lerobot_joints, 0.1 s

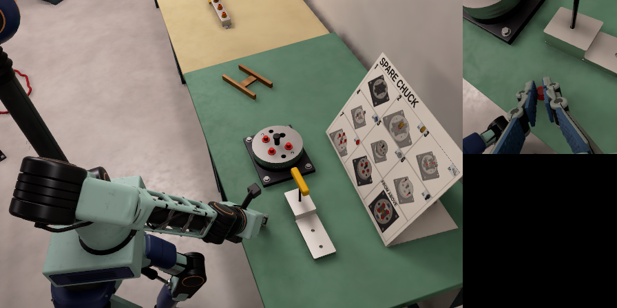R joints 76 36 60 138 22 17 77, 410 21 44, 31 52 -80, 86 -51 0, 12. Torso joints 329. Base. Camera 416 -611 1015, -5 66 -75, 99 -6 -12
{"j1.pos": 75.8, "j2.pos": 35.8, "j3.pos": 59.8, "j4.pos": 138.2, "j5.pos": 22.2, "j6.pos": 17.2, "j7.pos": 76.6, "grip.pos": 8, "t1.pos": 329.5, "forward.pos": 0.0, "left.pos": 0.0, "turn_left.pos": 0.0}

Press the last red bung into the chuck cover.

{"j1.pos": 80.5, "j2.pos": 29.6, "j3.pos": 65.4, "j4.pos": 137.4, "j5.pos": 25.2, "j6.pos": 23.5, "j7.pos": 78.0, "grip.pos": 0, "t1.pos": 329.6, "forward.pos": 0.0, "left.pos": 0.1, "turn_left.pos": 0.0}
